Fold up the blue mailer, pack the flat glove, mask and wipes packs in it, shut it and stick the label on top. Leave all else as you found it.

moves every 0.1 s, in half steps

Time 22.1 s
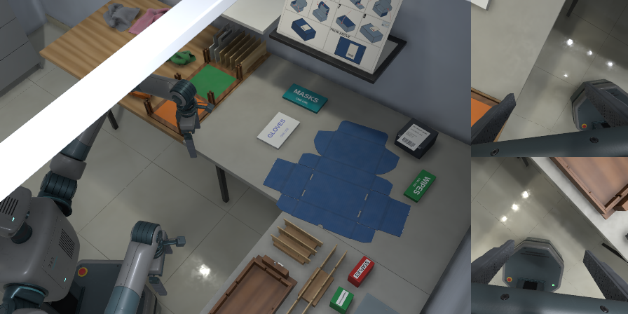C554 R419858399500600500495500400128e391805321 L437852527500600500495500400128e362803564

R498498499 L498498499
R498496499 L496494499
R499488497e502492501 L496488499e505490498
R497478497e502482501 L497476497e505478498
R497464497e503468499 L499462497e505464498
R496454499e502458501 L499452497e505454498
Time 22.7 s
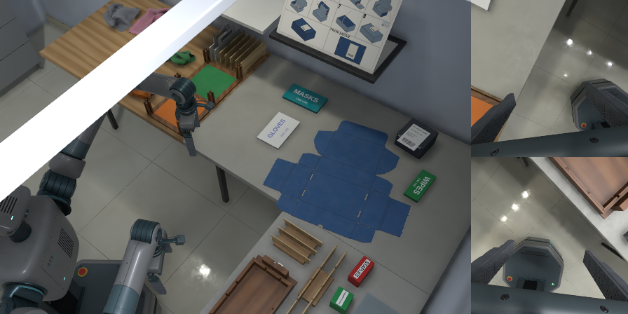C554 R419855399500600500495500400128e391802321 L437849527500600500495500400128e362800564

R498442499e501450503 L498442499e506448496
R498436499e500446504 L496436499e504444495
R498436499e501446503 L496434499e504444495
R497440497e501448503 L499440497e506446496
R497444497e502450501 L499444497e506448496
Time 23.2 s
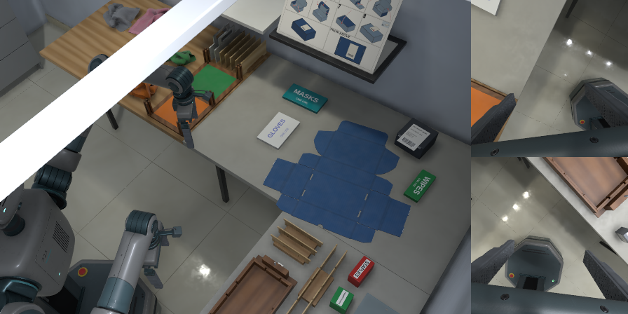C554 R419842400500600500495500400128e390790321 L437836527500600500495500400128e362788563

R499446497e502452501 L499446497e506448496
R498450499e502452501 L499446497e505450498
R498448499e502450501 L496446499e505448498
R496446499e502450501 L496444499e505448498
R497446497e502450501 L496446499e505448498
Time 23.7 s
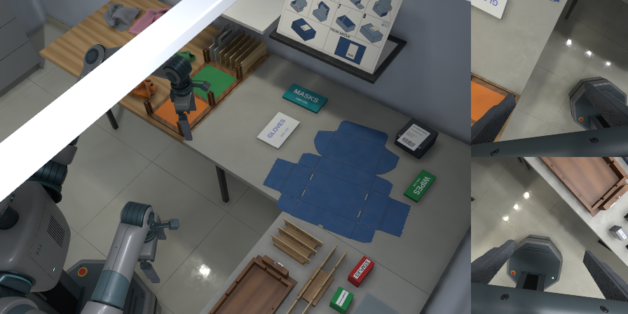C554 R419831400500600500495500400128e390778321 L437825527500600500495500400128e362777563

R497446497e502452501 L499446497e505448498
R499446497e502452501 L499446497e506448496
R499448497e504452501 L499448497e505450498
R498446499e502450501 L497444497e505448498
R496448499e502450501 L496446499e505448498
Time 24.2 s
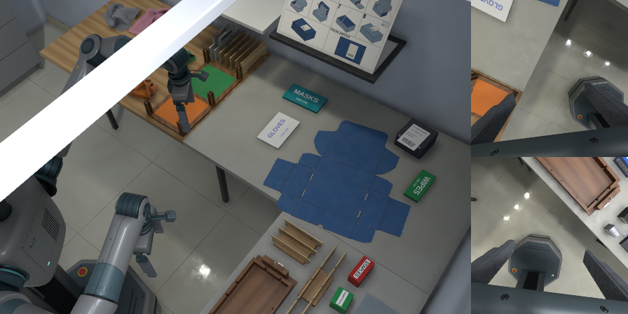C554 R419819399500600500495500400128e390767321 L437814527500600500495500400128e362765563

R496446499e502450501 L496444499e503446497
R497448497e502452501 L496446499e505448498
R499446497e502452501 L499446497e505448498
R499448497e504452501 L499448497e505448498
R498450499e504452501 L499450497e505448498
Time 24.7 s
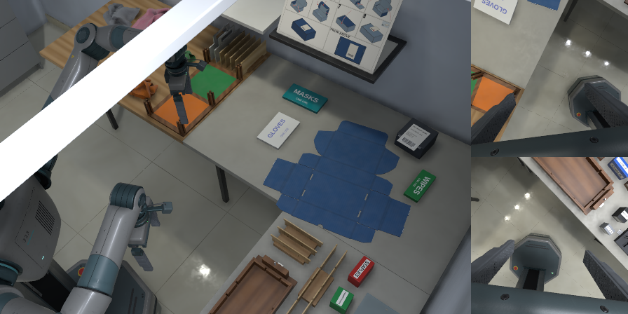C554 R419808399500600500495500400128e390756321 L437802527500600500495500400128e362754563

R496456499e504454500 L497456497e504450500
R496468499e504464500 L496466499e504462500
R497480497 L496478499e504476500
hold
hold
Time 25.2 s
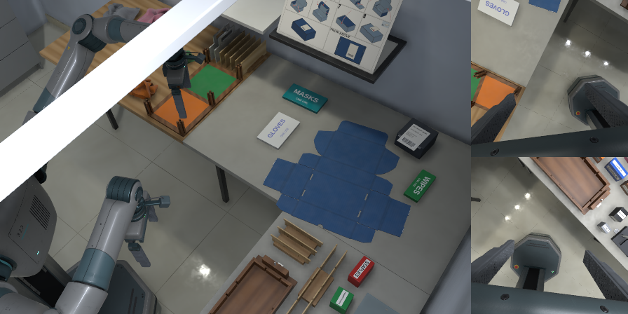C554 R419802400500600500495500400128e391748321 L437796527500600500496500400128e361746564

hold
hold
hold
B501499502
B506497506
B512495513
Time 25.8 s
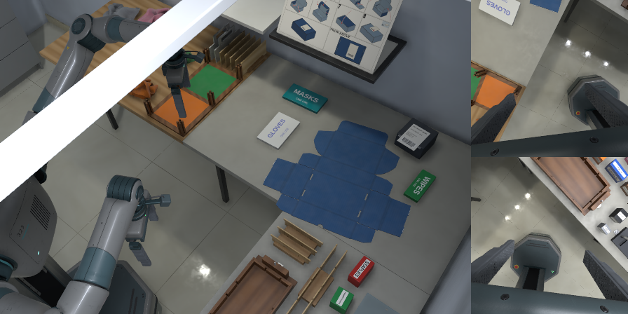C554 R420801400500600500497500400128e392748321 L436796528500600500497500400128e361746564

L501498496 B519492520
B525489527
B531486533
R499498497 B536483539
B541481544
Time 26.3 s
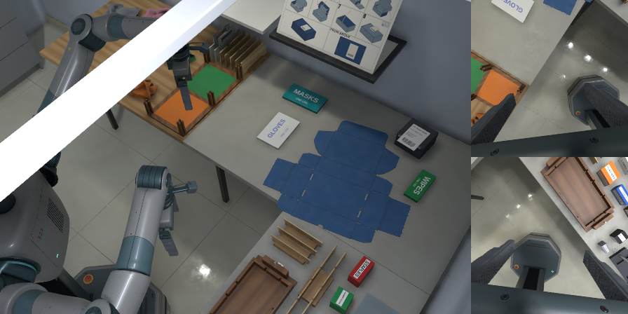C554 R438802408500600500508500400128e416748326 L439796537500600500508500400128e360746564

B546480549
B550479554
B554478558
B557477561
B559476563
